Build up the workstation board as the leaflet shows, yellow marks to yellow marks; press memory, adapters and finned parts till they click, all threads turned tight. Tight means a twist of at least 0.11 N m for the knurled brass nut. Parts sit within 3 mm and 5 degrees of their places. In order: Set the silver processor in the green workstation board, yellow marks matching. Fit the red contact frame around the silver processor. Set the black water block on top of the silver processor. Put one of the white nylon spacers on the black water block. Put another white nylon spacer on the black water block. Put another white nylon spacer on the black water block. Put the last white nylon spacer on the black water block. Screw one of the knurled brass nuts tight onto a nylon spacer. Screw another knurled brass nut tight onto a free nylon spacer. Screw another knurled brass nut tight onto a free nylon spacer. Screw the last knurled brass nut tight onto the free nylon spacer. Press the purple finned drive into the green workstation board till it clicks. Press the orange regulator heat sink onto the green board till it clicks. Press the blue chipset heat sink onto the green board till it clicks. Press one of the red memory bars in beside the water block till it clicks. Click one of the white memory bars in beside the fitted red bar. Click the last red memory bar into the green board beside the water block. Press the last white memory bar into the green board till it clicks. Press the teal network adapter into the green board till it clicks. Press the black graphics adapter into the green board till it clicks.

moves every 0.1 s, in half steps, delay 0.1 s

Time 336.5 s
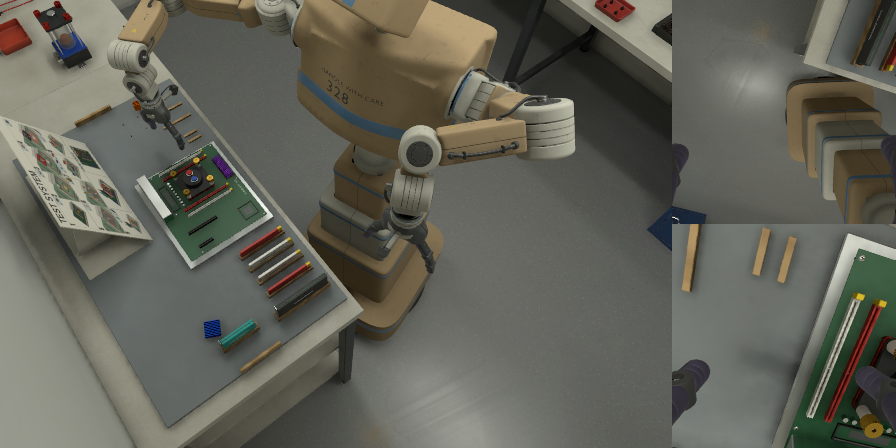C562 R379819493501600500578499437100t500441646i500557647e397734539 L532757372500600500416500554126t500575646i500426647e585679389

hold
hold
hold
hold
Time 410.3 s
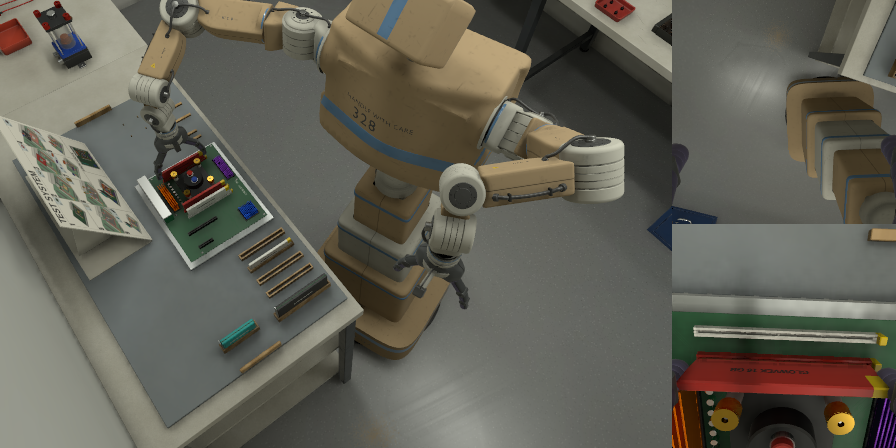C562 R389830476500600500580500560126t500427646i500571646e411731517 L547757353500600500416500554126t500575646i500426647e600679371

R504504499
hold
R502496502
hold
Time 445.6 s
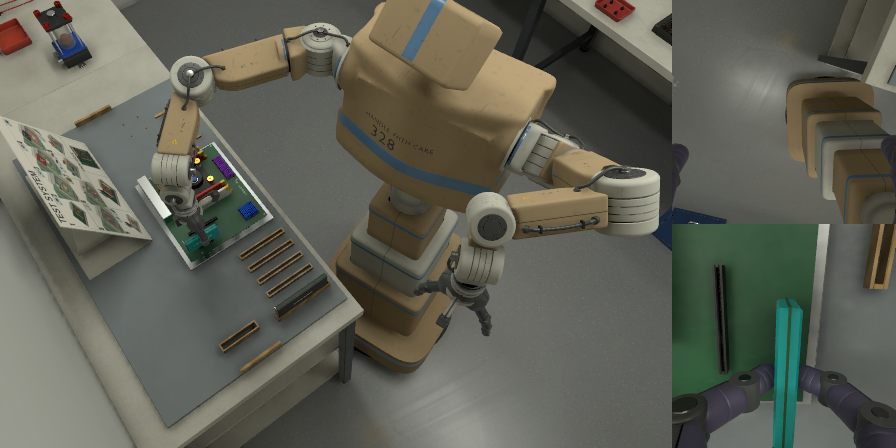C562 R410825415501600497560497420008t500488645i500512646e423731464 L556757340500600500417500555126t500575646i500426647e609679357

R502490502
R502492502
hold
hold
hold
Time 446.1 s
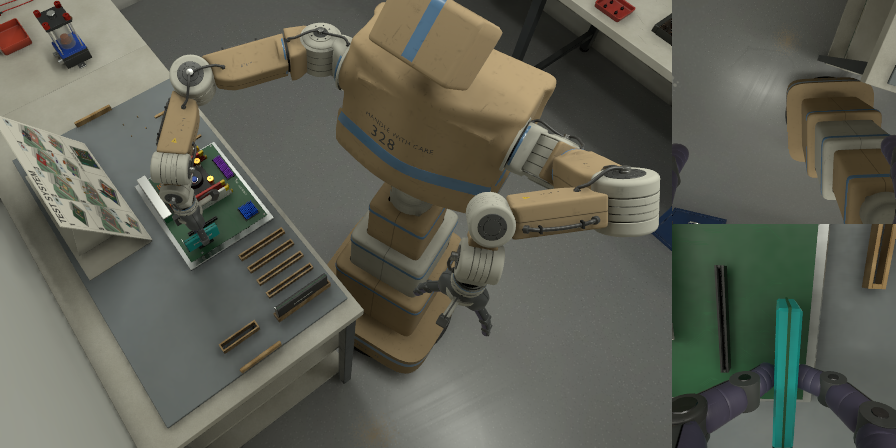C562 R410824415501600497560497420008t500488645i500512646e423731464 L556757340500600500417500555126t500575646i500426647e609679357

R502496502500500502500
hold
R504500499
R504504499
R502504502
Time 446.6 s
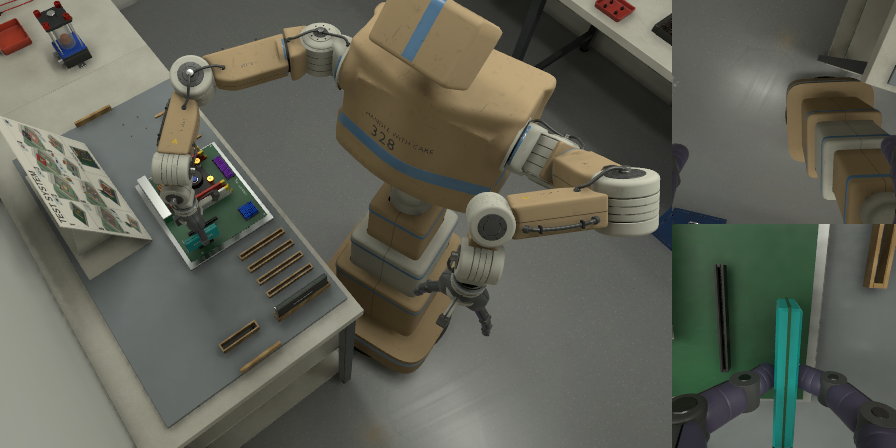C562 R410825415501600497560498420008t500488645i500512646e423731464 L556757340500600500417500555126t500575646i500426647e609679357

R502504502
R502506502
R502506502
hold
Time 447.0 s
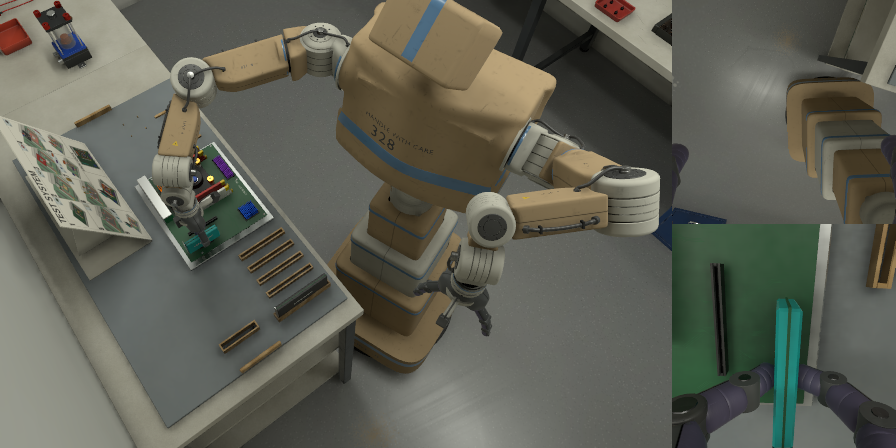C562 R410826415501600497560497420008t500488645i500512646e423732463 L556757340500600500417500555126t500575646i500426647e609679357

R505502503
R502496502
R502496502
hold
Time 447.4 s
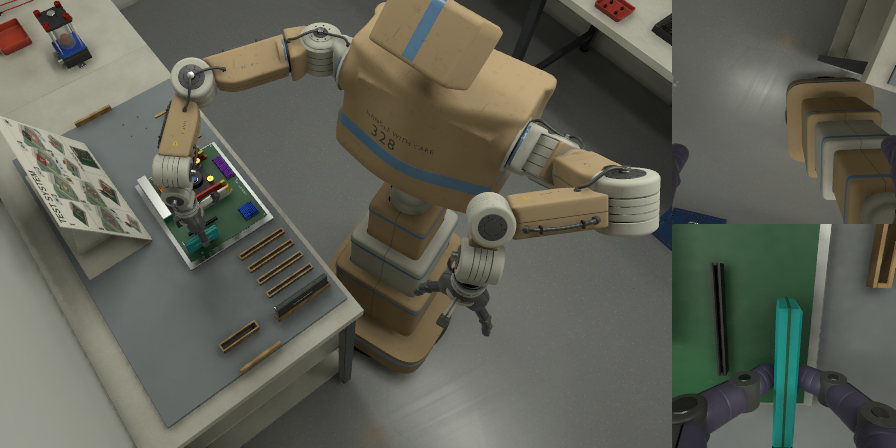C562 R410826415501600497560498420008t500488645i500512646e423732463 L556757340500600500417500555126t500575646i500426647e609679357

hold
hold
hold
R505500503t500527484i500459471
R505504503t500535476i500450457
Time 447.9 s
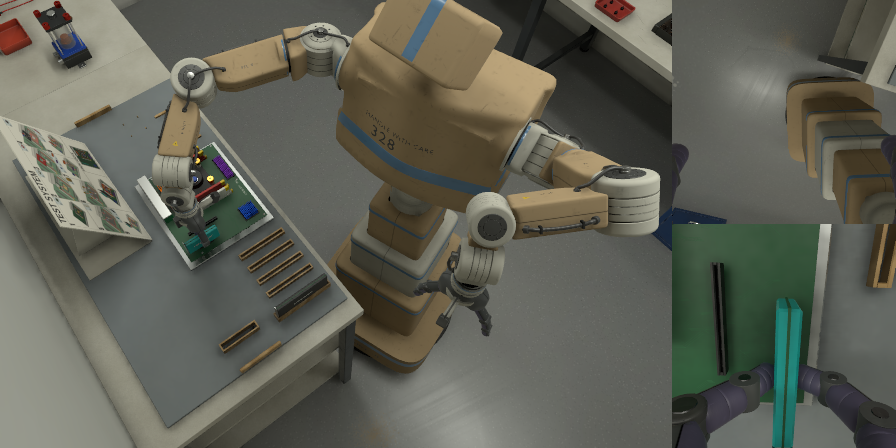C562 R410826415501600497560498420008t500488645i500512646e423732463 L556757340500600500417500555126t500575646i500426647e609679357

R503506504t500536474i500449454
R503508504
R503508504
Rt500535476i500449454
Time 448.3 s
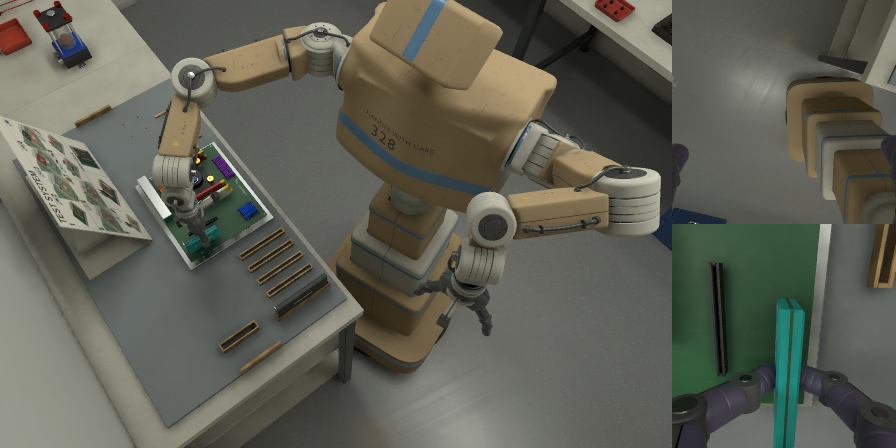C562 R410827415501600497560497420007t500489644i500512645e423732463 L556757340500600500417500555126t500575646i500426647e609679357

hold
hold
R504502501
R504500501
R504496501
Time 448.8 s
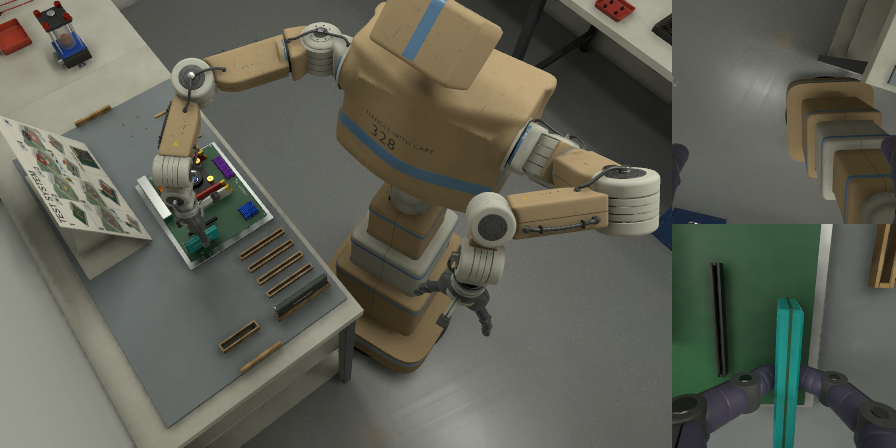C562 R410827415501600497560497420007t500489644i500512645e423732463 L556757340500600500417500555126t500575646i500426647e609679357

R504494501
hold
hold
Rt500520490i500468482
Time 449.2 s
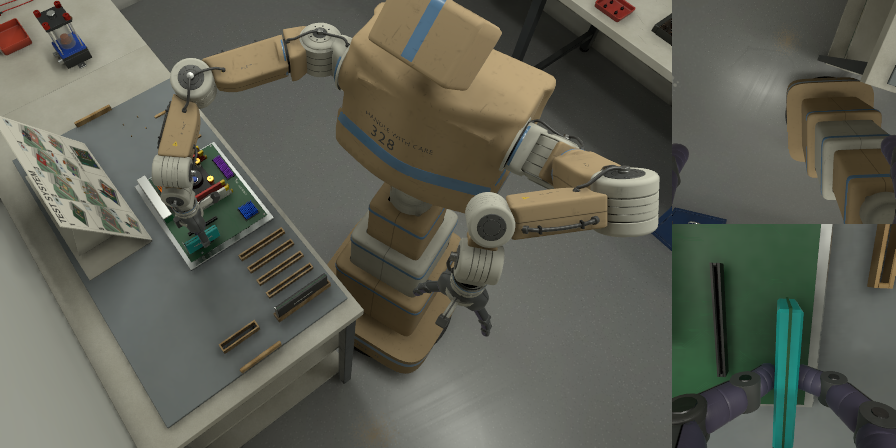C562 R410827415501600497560497420007t500489644i500512645e423732463 L556757340500600500417500555126t500575646i500426647e609679357

Rt500501500i500499500
Rt500498500i500502500
Rt500496500i500504500
hold
hold
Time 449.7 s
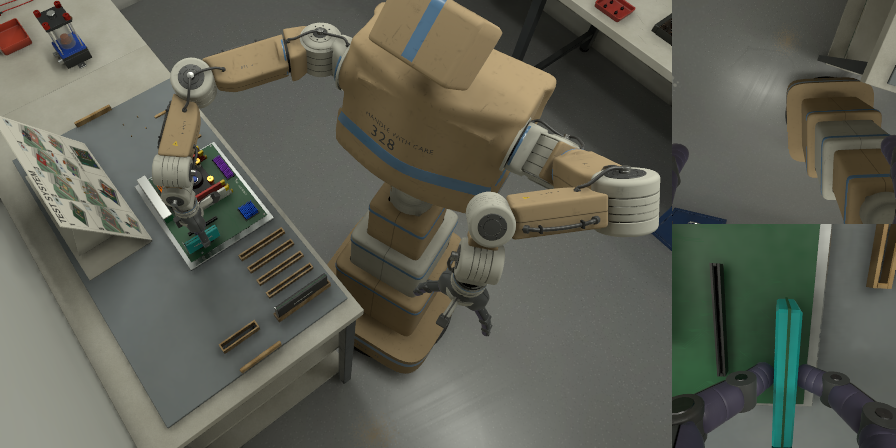C562 R410827415501600497560497420013t500486645i500515646e423732464 L556757340500600500417500555126t500575646i500426647e609679357

Ri500502500
Rt500498500
R502492502t500497501i500502501
R502484502
R502470502
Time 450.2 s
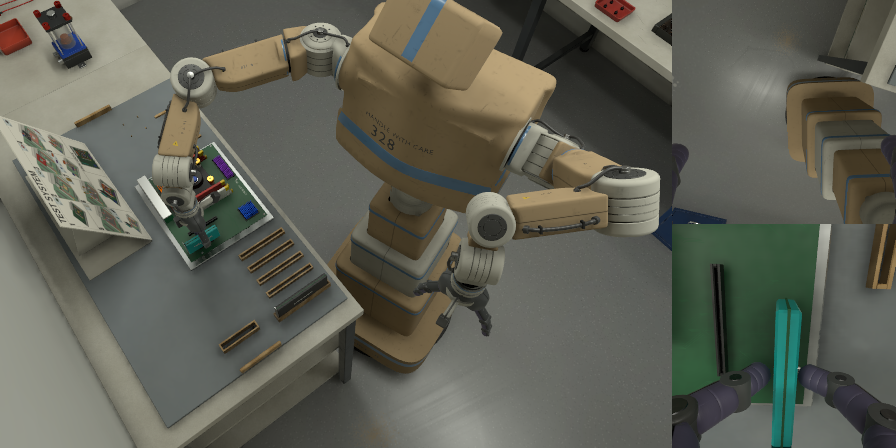C562 R410826415501600498560498420019t500482645i500518646e423732464 L556757340500600500417500555126t500575646i500426647e609679357

R503454504i500501500
R512442498t500499500
R527440491e503460493
R547446481t500497500i500502500e509460482
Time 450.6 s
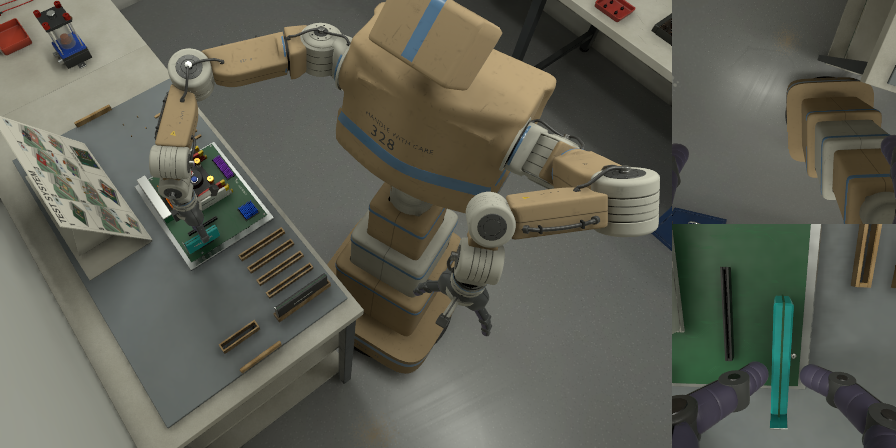C562 R411817415501600497560497420022t500481646i500519647e422728465 L556757340500600500417500555126t500575646i500426647e609679357

R572458470t500498500i500502500e515464469
R591472463502500500500e520474456
R600478457e526478444
R606488456502500500500
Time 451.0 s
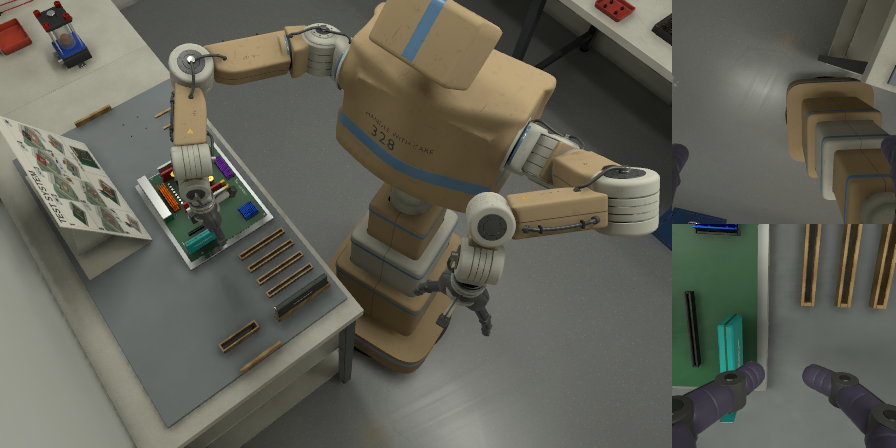C562 R426809408500600498560498420025t500479646i500520647e425720461 L556757340500600500417500555126t500575646i500426647e609679357

R608492455e538484432
R606494456502500500500
R605496454
R606500456
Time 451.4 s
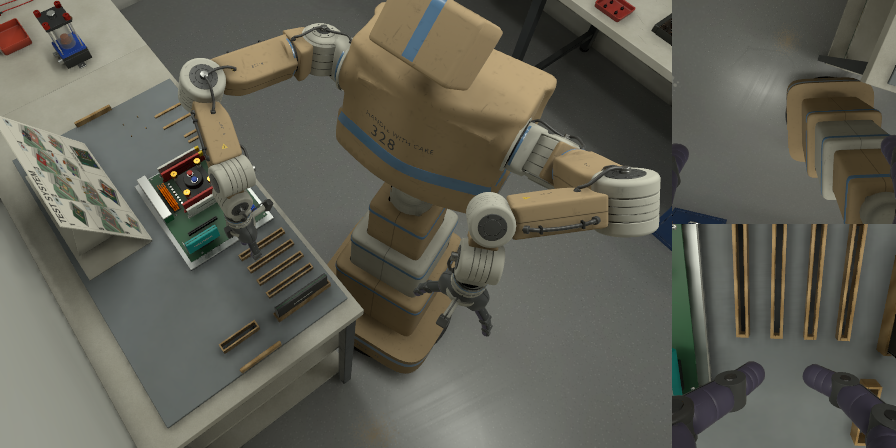C562 R448808398500600499560499420026t500479646i500521647e432716447 L556757340500600500417500555126t500575646i500426647e609679357

R606502456
R604506456500500500500
R602510457e575510433
R591512463
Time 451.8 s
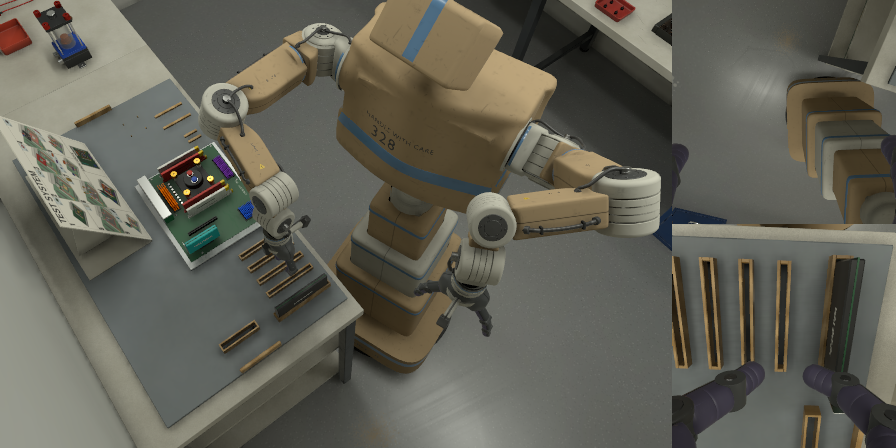C562 R470809388499600500560500420026t500479646i500521647e444719433 L556757340500600500417500555126t500575646i500426647e609679357

R572516470500500500500
R549516481
R527514491
R510510500
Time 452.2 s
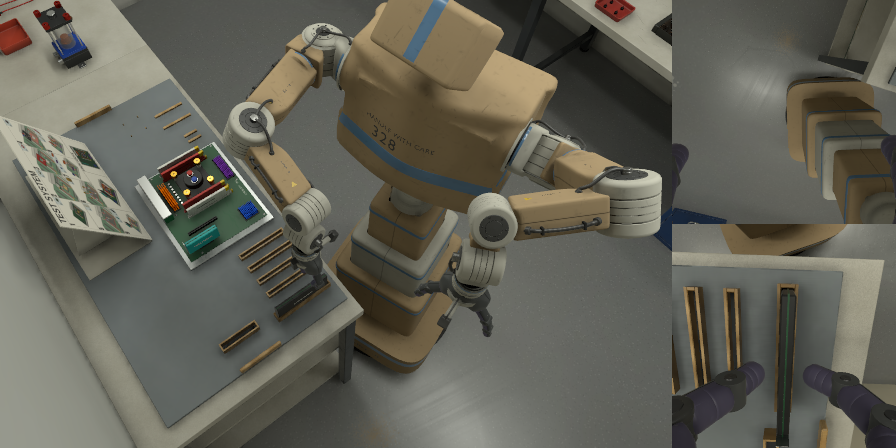C562 R484813381499600500560501420026t500479646i500521647e457721423 L557757340500600500417500555126t500575646i500426647e609679357

hold
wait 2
R500496502
hold
R496500499
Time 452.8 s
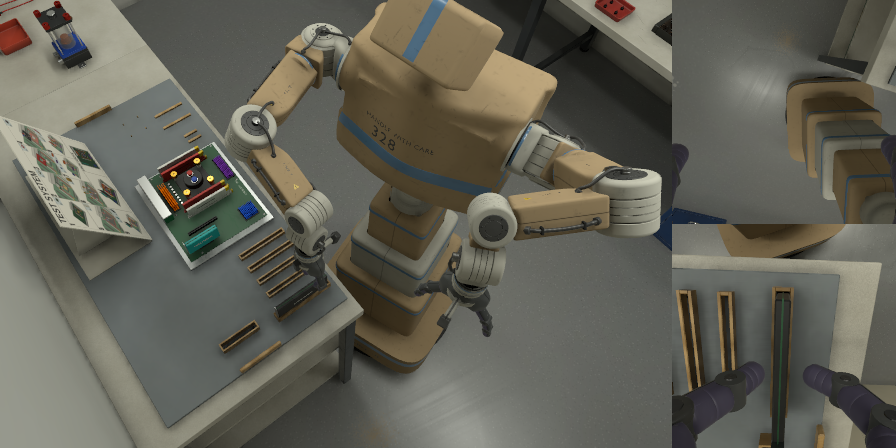C562 R484814381499600500560500420026t500479646i500521647e458723422 L557757340500600500417500555126t500575646i500426647e609679357

R487506494
R476514490
R468522484500500498500
R470530483
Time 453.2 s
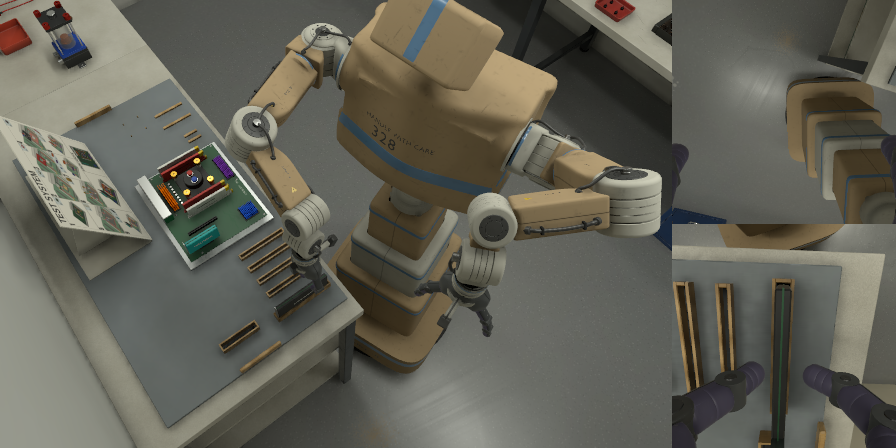C562 R482816380499600500560500420026t500479646i500521647e458724422 L557757340500600500417500555126t500575646i500426647e609679357

R480536490
R491540498
R498540502
R501536504
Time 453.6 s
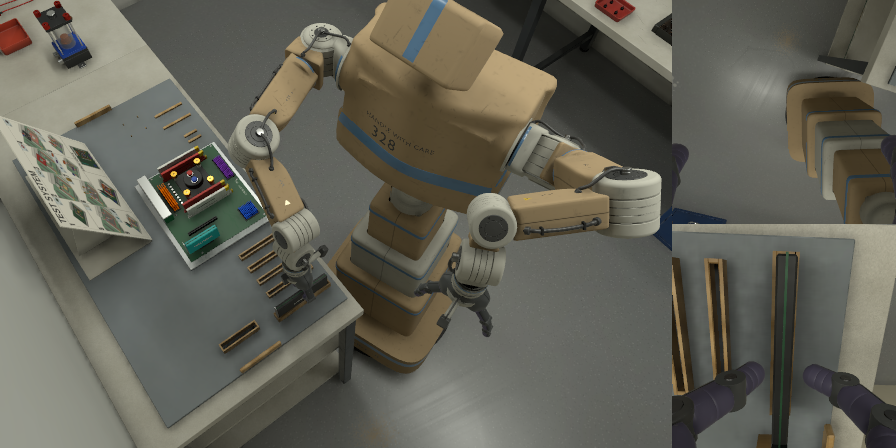C562 R477824377500600500560500420026t500479646i500521647e459729421 L557757340500600500417500555126t500575646i500426647e609679357

R501524504
R498514502
hold
R501498504
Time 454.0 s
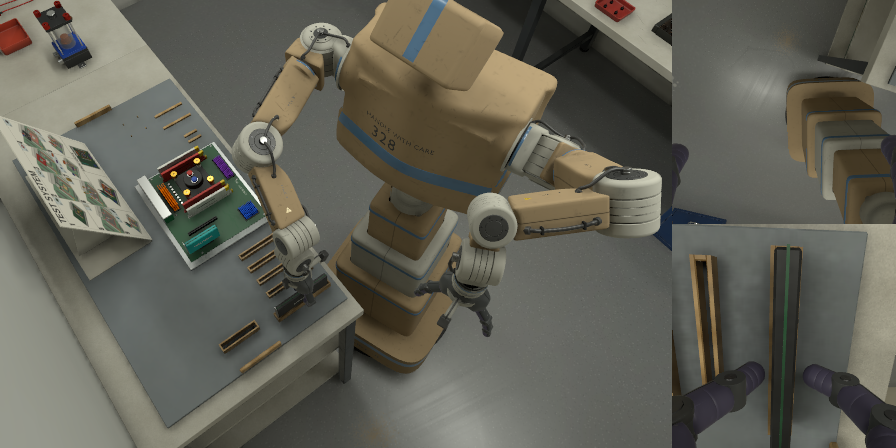C562 R477830377500600500560500420026t500479646i500521647e460733421 L557757340500600500417500555126t500575646i500426647e609679357

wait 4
R499498504
hold
R499498504
hold
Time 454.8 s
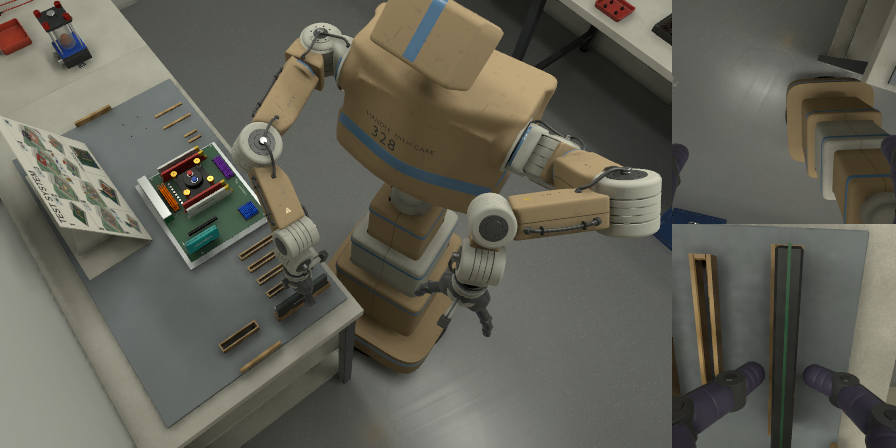C562 R477830377500600500560500420026t500479646i500521647e459733421 L557757340500600500417500555126t500575646i500426647e609679357

hold
Rt500505500i500495500
hold
Rt500505500i500495500
Rt500505500i500495500
Rt500505500i500495500
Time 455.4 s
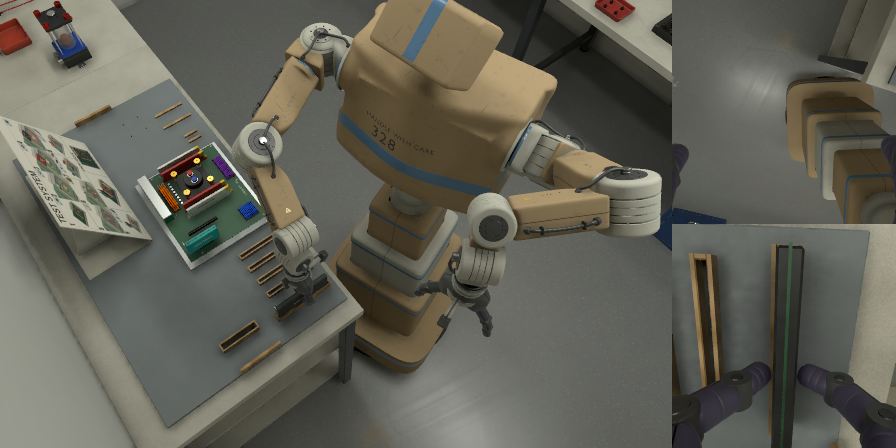C562 R477830377500600500560500420017t500483646i500516647e459734421 L557757340500600500417500555126t500575646i500426647e609679357

Rt500505500i500495500
Rt500504498i500493497
Rt500513494i500479490
Rt500522488i500467480
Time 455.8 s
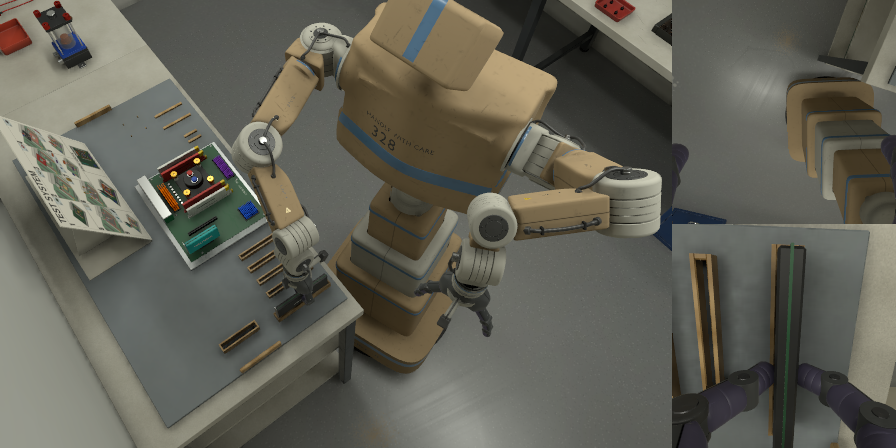C562 R477830377500600500560500420011t500487646i500514647e459733421 L557757340500600500417500555126t500575646i500426647e609679357

Rt500525486i500464477
Rt500525486
Ri500464478
hold
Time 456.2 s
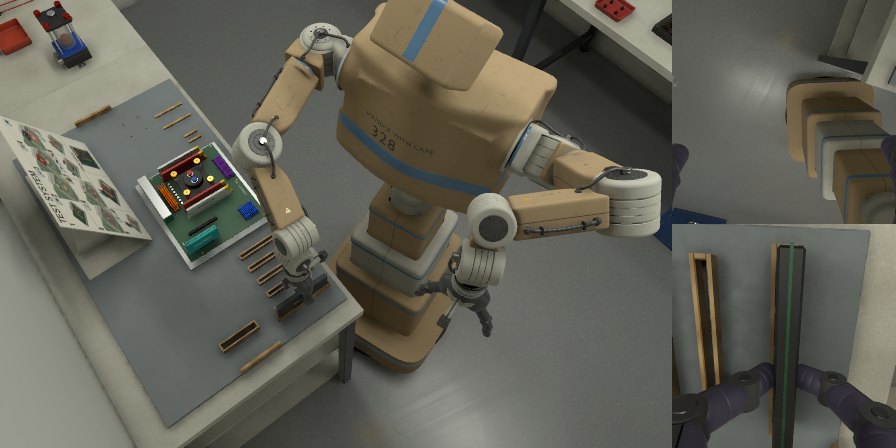C562 R477830377500600500560500420008t500488645i500512646e459734421 L557757340500600500417500555126t500575646i500426647e609679357

hold
R499488504
R499478504
R499462504
R497446507
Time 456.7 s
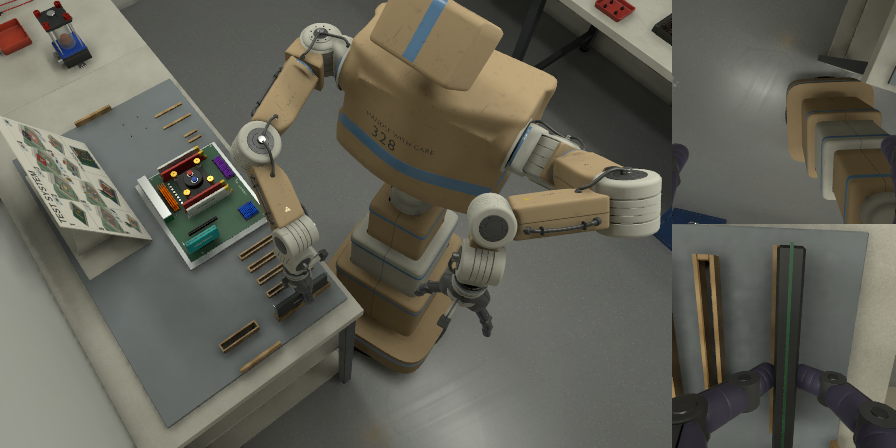C562 R477828377500600500560500420008t500488645i500512646e459732421 L557757340500600500417500555126t500575646i500426647e609679357

R489436516e482452512
R481434530
R466438549
R453442564
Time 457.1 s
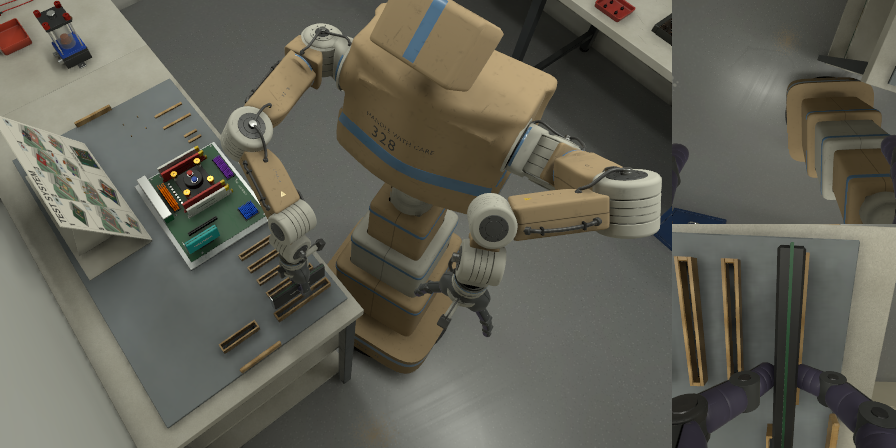C562 R475817380500600499560500420008t500488645i500512646e454724424 L557757340500600500417500555126t500575646i500426647e609679357

R443446576
R439454578e436454571
R433464578e445456573
R428472574500500498500e446472579
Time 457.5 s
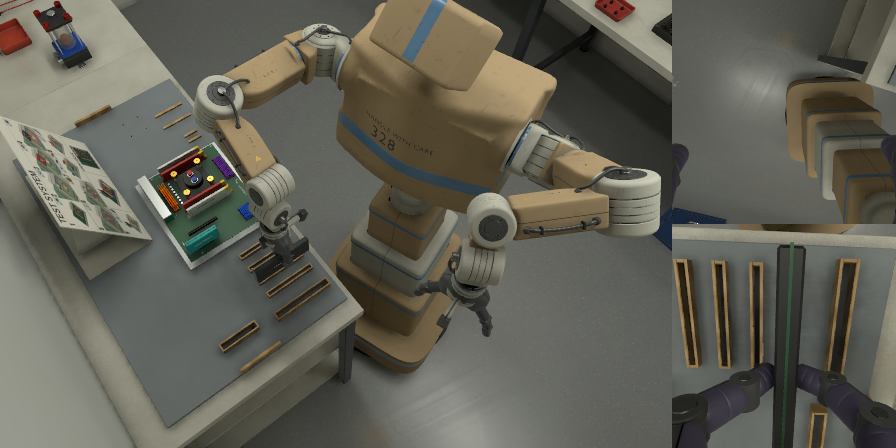C562 R464806394500600499560499420008t500488645i500512646e440715438 L556757340500600500417500555126t500575646i500426647e609679357

R422484572e448490581
R417492568e454498580
R415496569e462502578
R415496569e468502579
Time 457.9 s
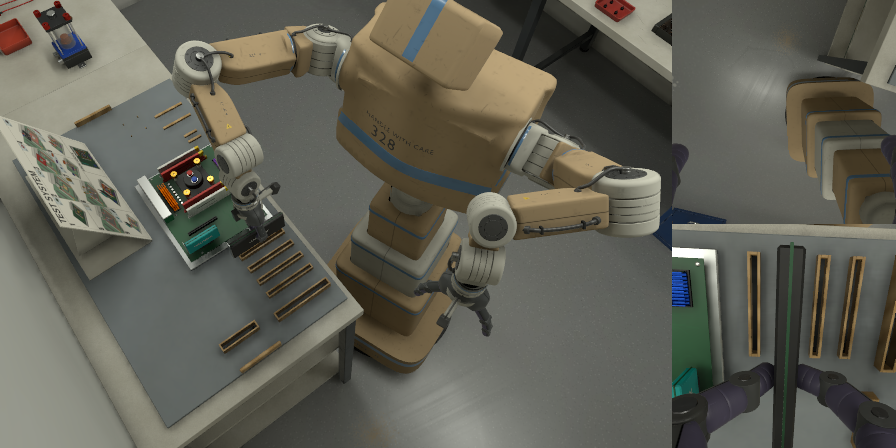C562 R448803409501600498560498420008t500488645i500512646e429711456 L556757340500600500417500555126t500575646i500426647e609679357

R415496569
R418496564498500500500
R418504560
R420516552
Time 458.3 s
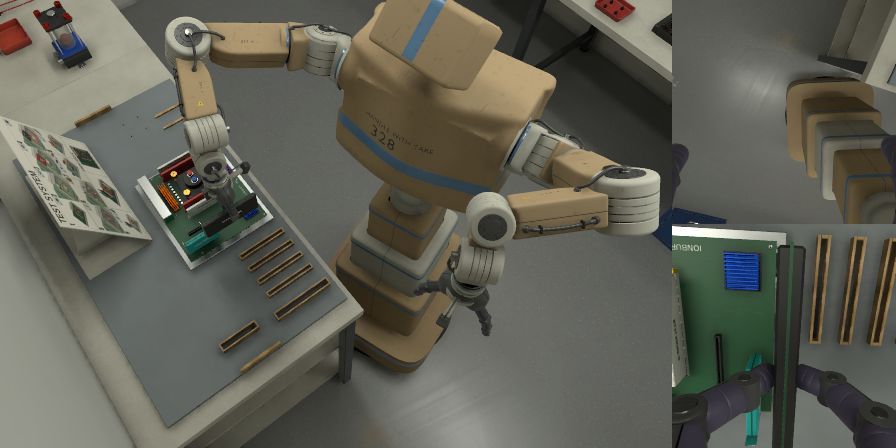C562 R430803423502600498560497420008t500488645i500512646e422712474 L556757340500600500417500555126t500575646i500426647e609679357

R427534536
R436550518
R448558506
R463556497
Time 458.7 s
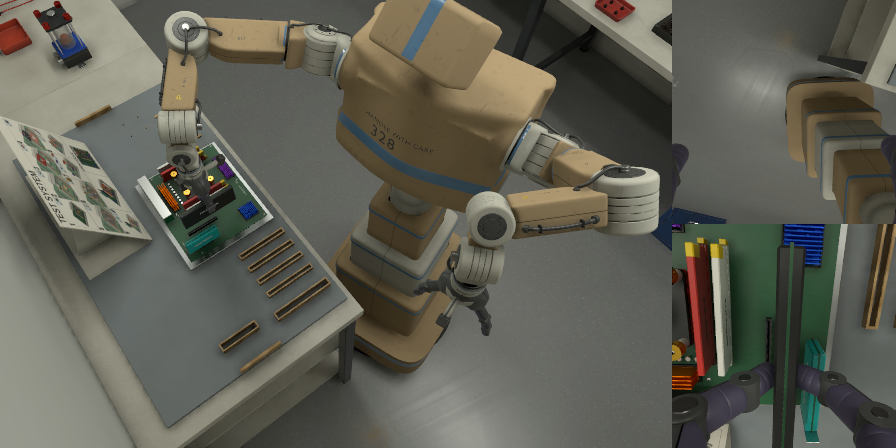C562 R414810431502600498560497420008t500488645i500512646e420718481 L556757340500600500417500555126t500575646i500426647e609679357

R479542496
R491524498
hold
R504498499
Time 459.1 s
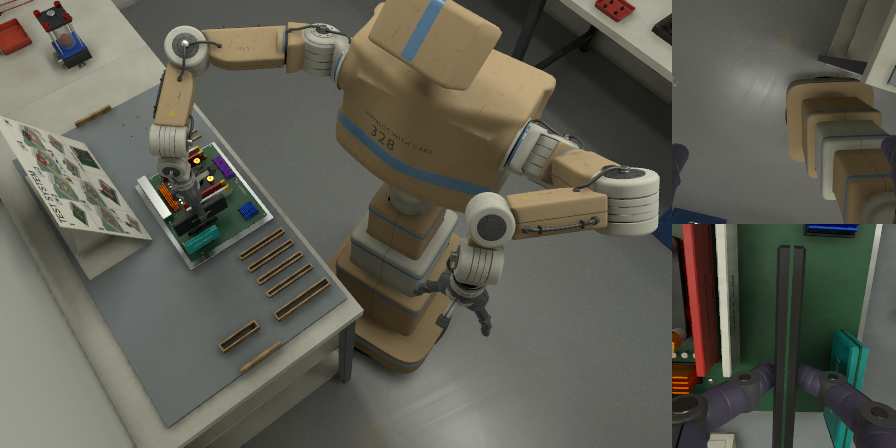C562 R408820431502600498560497420008t500488645i500512646e420723478 L556757340500600500417500555126t500575646i500426647e609679357

hold
hold
hold
hold
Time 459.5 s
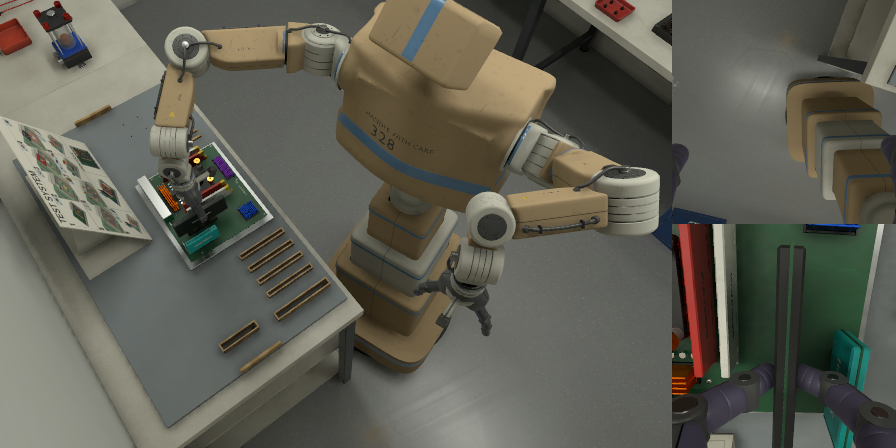C562 R408820430501600498560497420008t500488645i500512646e420723477 L556757340500600500417500555126t500575646i500426647e609679357

hold
R506494499
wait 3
R504496501
R506498501498502502500
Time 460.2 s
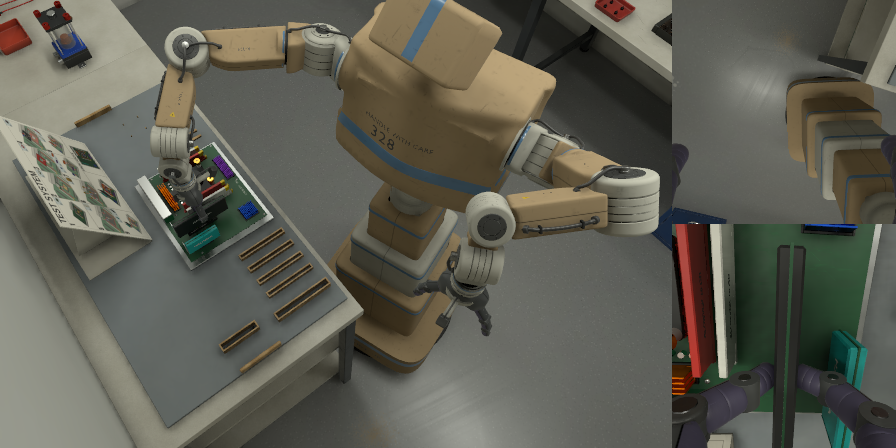C562 R408820430501600498560497420008t500488645i500512646e420723477 L556757340500600500417500555126t500575646i500426647e609679357

R506502501
R504504501
R502504500
R502504500
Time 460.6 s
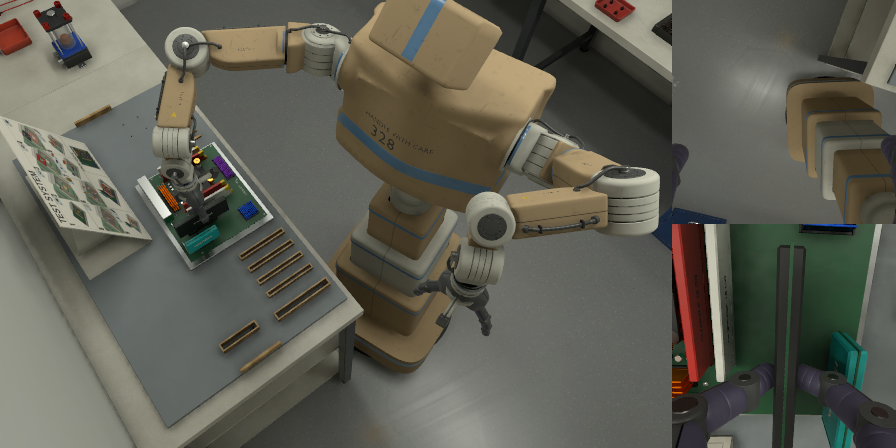C562 R409821430501600497559497419008t500488645i500512646e420724478 L556757340500600500417500555126t500575646i500426647e609679357

R502508502
R502496502
hold
hold
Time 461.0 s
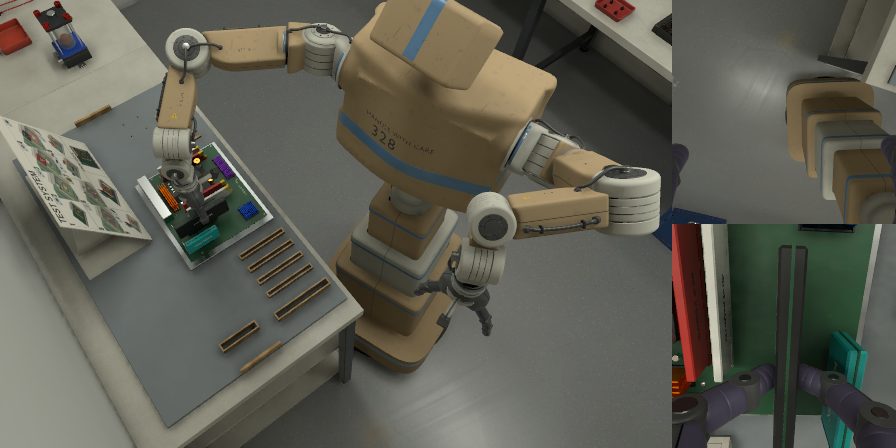C562 R409822430500600497559497420007t500489645i500512646e420724477 L556757340500600500417500555126t500575646i500426647e609679357

hold
hold
hold
R505494503
R505490503
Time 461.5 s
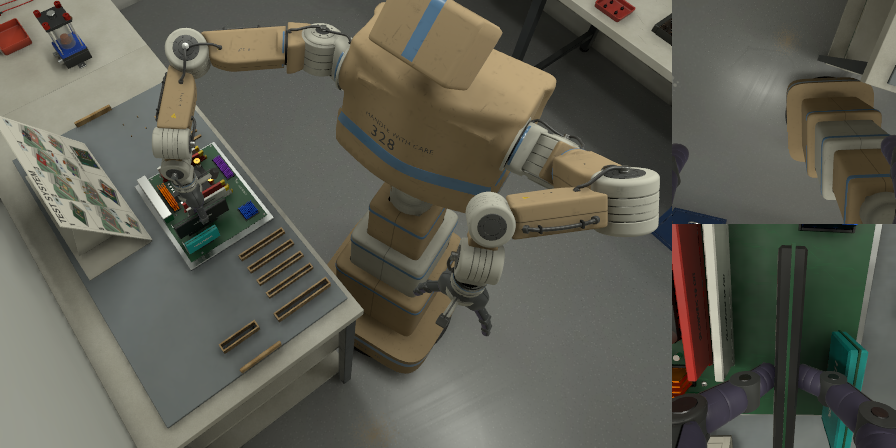C562 R409822430501600497559497420007t500489645i500512646e420724477 L556757340500600500417500555126t500575646i500426647e609679357

R502490502
hold
hold
hold
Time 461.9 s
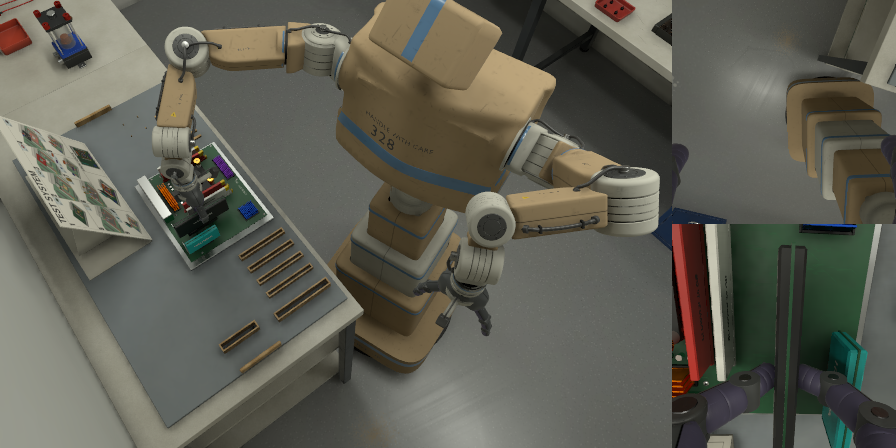C562 R409821430501600497559497419008t500489645i500512646e420724478 L556757340500600500417500555126t500575646i500426647e609679357

hold
R500496502498500500500
R500498502
R502502502
R502504502
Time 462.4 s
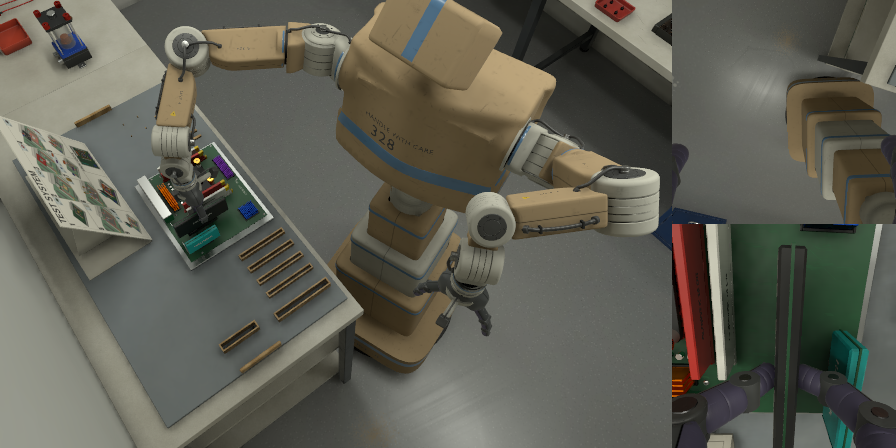C562 R408821430501600496559497420008t500489645i500512646e420724478 L556757340500600500417500555126t500575646i500426647e609679357

R502504502
R502504502
R504506501
R504504501
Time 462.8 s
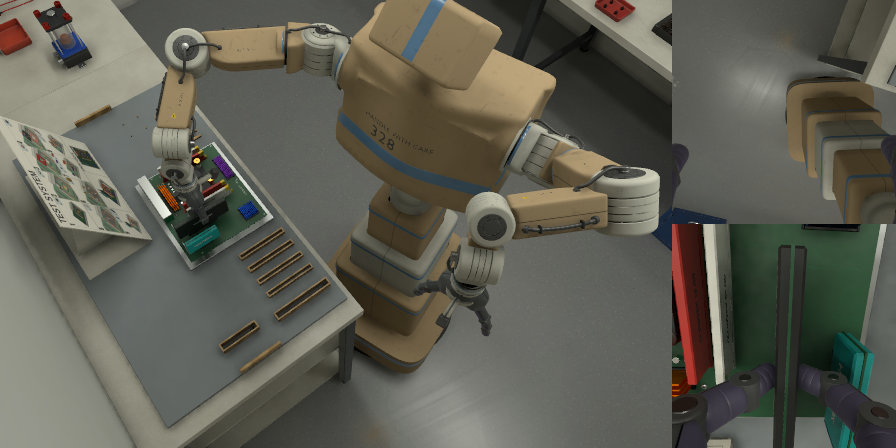C562 R408823430501600496559497420008t500489645i500512646e420725478 L556757340500600500417500555126t500575646i500426647e609679357

R502494502
hold
hold
hold
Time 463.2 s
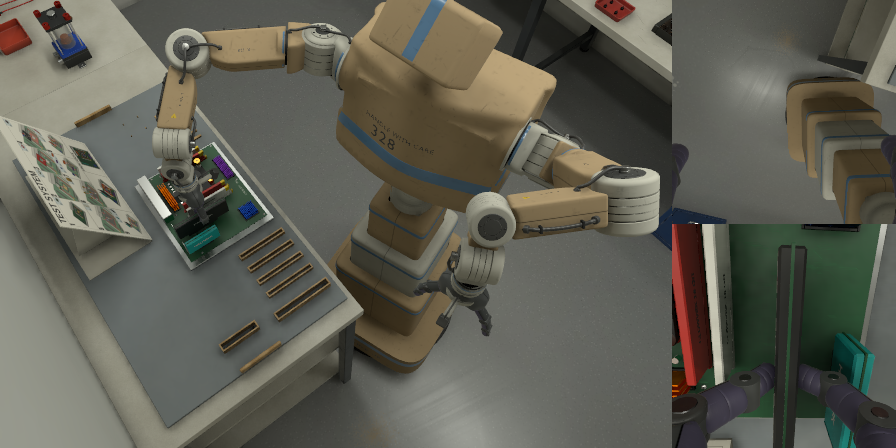C562 R408823430500600496559497420008t500489645i500512646e420725478 L556757340500600500417500555126t500575646i500426647e609679357

R504496501
hold
Rt500527485i500460472
R502500502t500535475i500450456
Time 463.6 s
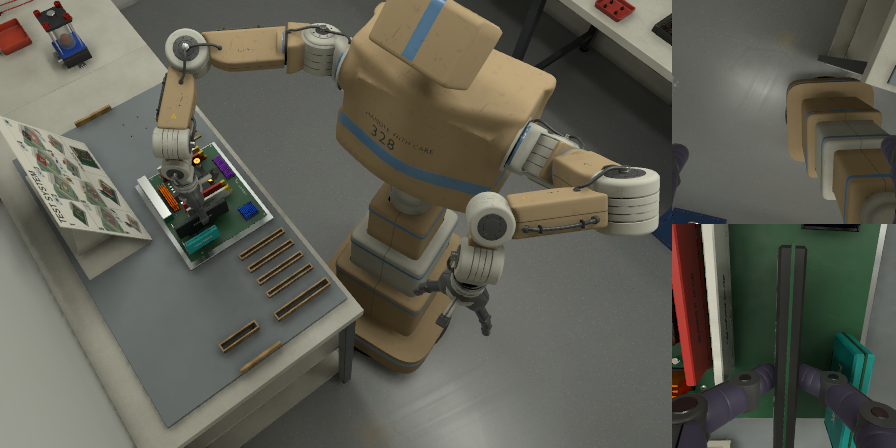C562 R408823430500600496559497420007t500489645i500512646e420725478 L556757340500600500417500555126t500575646i500426647e609679357

R502502502t500537474i500449454
R502506502e499514496
R502508502e499516496
Re501516496
hold
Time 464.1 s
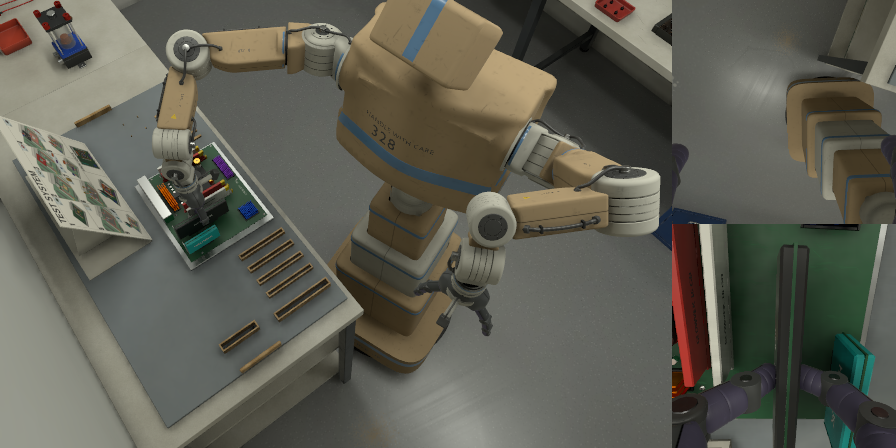C562 R408824430500600496559497420007t500490644i500512646e420726478 L556757340500600500417500555126t500575646i500426647e609679357

hold
hold
R503508504
R503510504
R501512504
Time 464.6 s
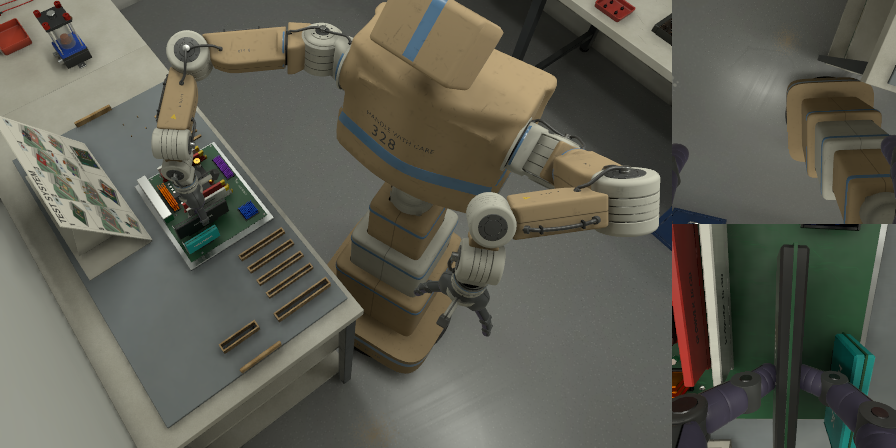C562 R408824430500600496559497420007t500490644i500512646e420727478 L556757340500600500417500555126t500575646i500426647e609679357

R501516506
R501518506
hold
hold
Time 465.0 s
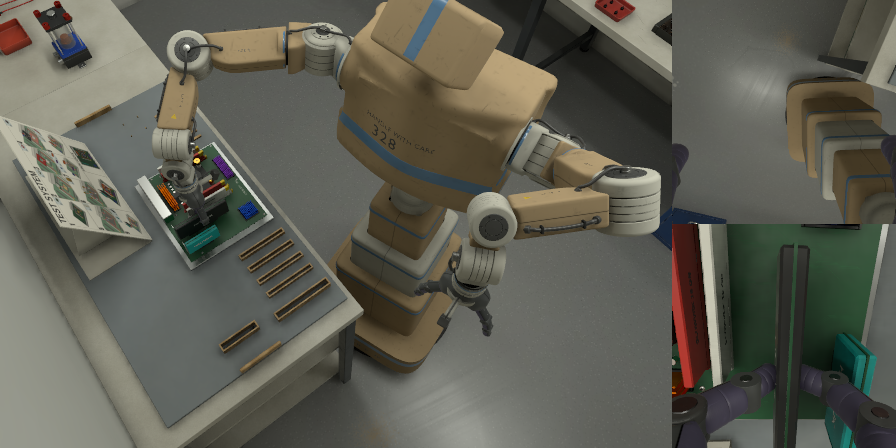C562 R408824430500600496559497419006t500490644i500512645e420727479 L557757340500600500417500555126t500575646i500426647e609679357

hold
hold
R505510503
R505504503
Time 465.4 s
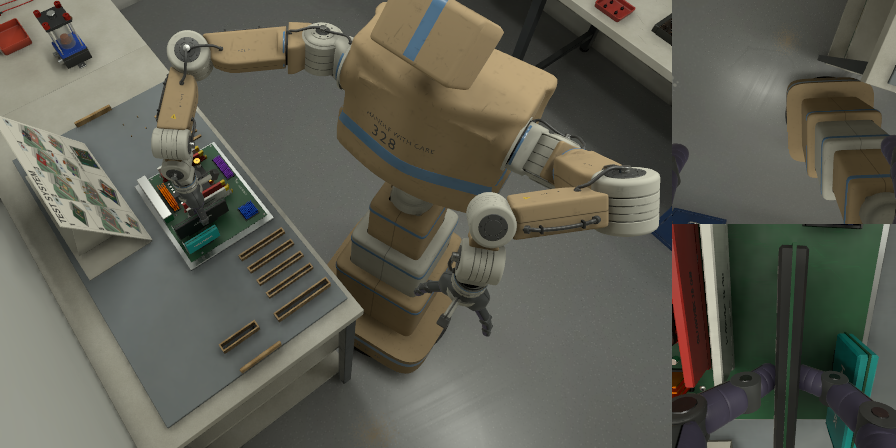C562 R408824430500600496559496419006t500490644i500512645e420727479 L556757340500600500417500555126t500575646i500426647e609679357

R504500501
R504494501
hold
hold
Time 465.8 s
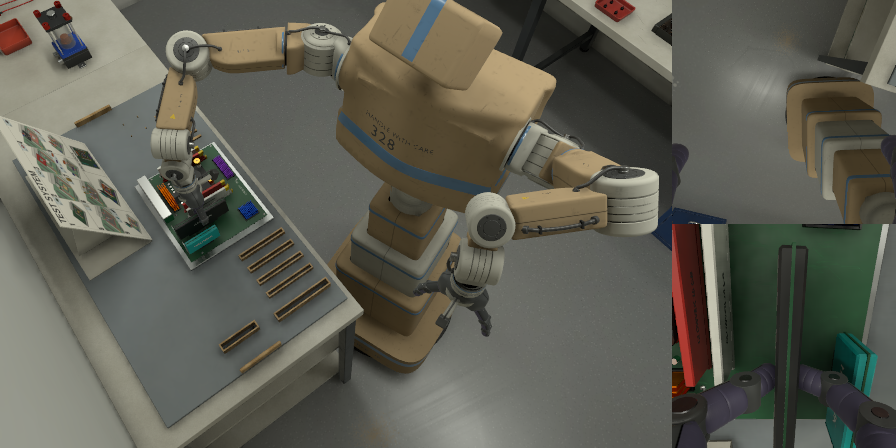C562 R408824430501600496559497420007t500489644i500512645e420727479 L556757340500600500417500555126t500575646i500426647e609679357

hold
Rt500529482i500457470
Rt500511495i500483493
Rt500499500i500501500
Rt500497500i500503500
Rt500497500i500503500
hold
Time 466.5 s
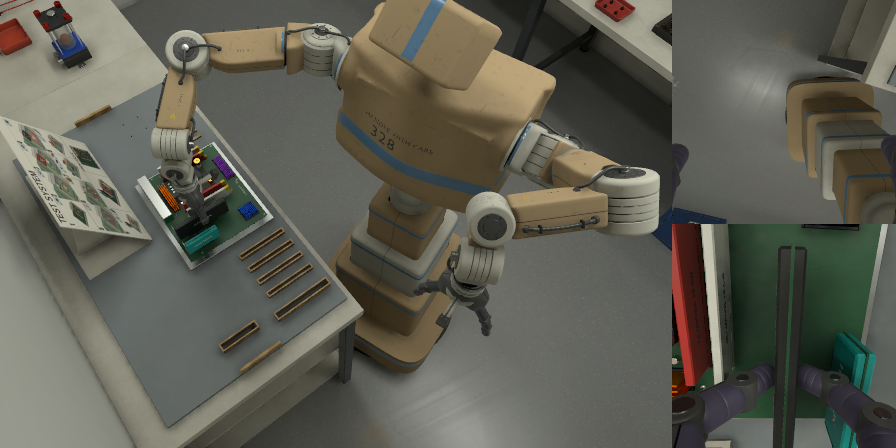C562 R408823430501600496559497420012t500486645i500514646e420727479 L556757340500600500417500555126t500575646i500426647e609679357

Ri500501500
Rt500499500i500502500
Rt500497501i500502500
R502490502t500497501i500502500
R504480501t500497501i500502500
R504466501
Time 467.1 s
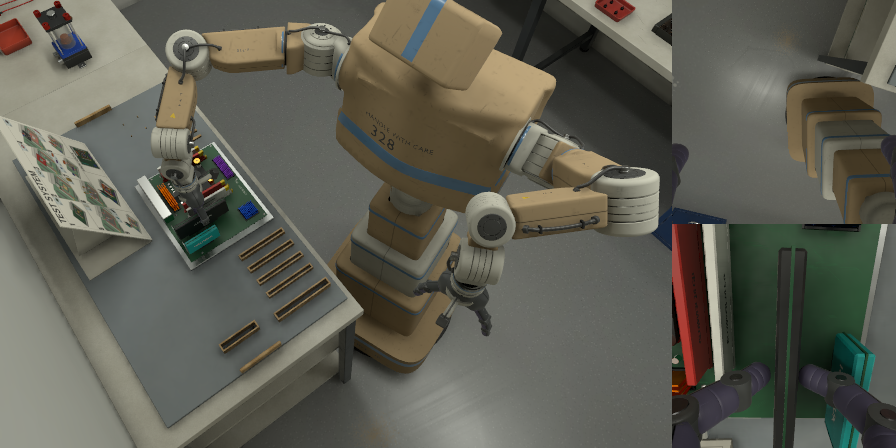C562 R408823430501600496559497420019t500482646i500518646e420727479 L556757340500600500417500555126t500575646i500426647e609679357

R502452502
R507442507t500499500
R516438511t500493500i500506500
R531442525502500500500t500482500i500518500
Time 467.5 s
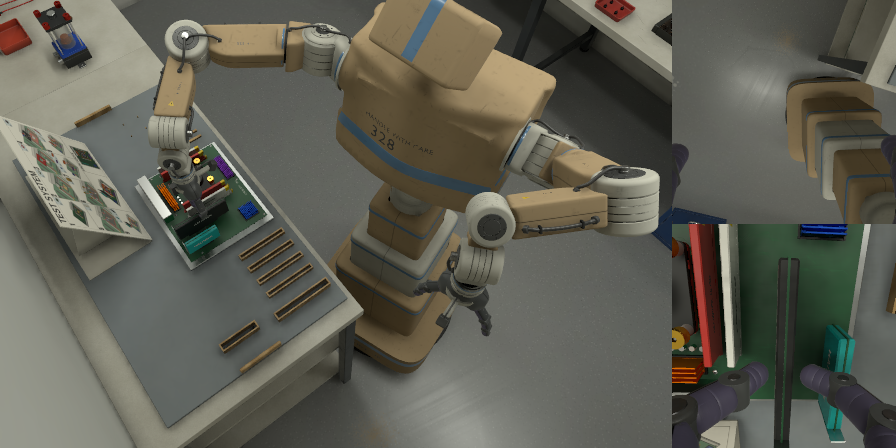C562 R409813431500600496559497420022t500481646i500519646e420723482 L556757340500600500417500555126t500575646i500426647e609679357

R544446539t500472500i500528500e503474536
R556452551504500501500i500524500e504472544
R566456557e507474546
R563462555504500499500e507482539
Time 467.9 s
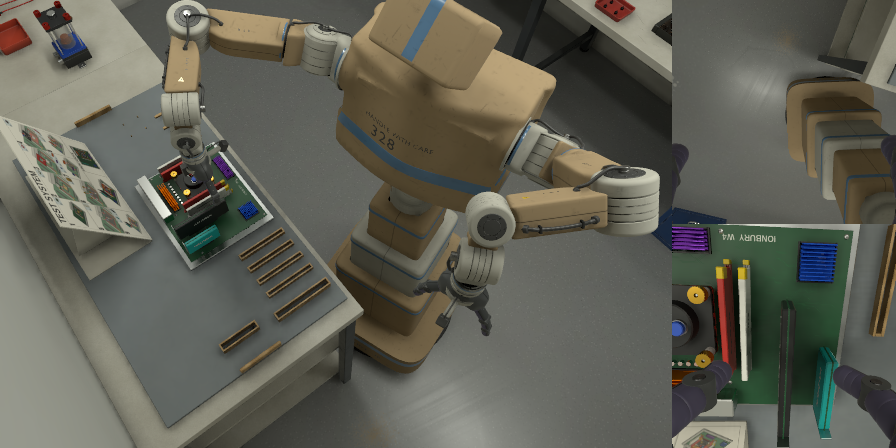C562 R418802439499600497559498420074t500454646i500544647e420718490 L556757340500600500417500555126t500575646i500426647e609679357

R554468547504500499500e507482529
R541478535e506488519
R526484522504500499500
hold
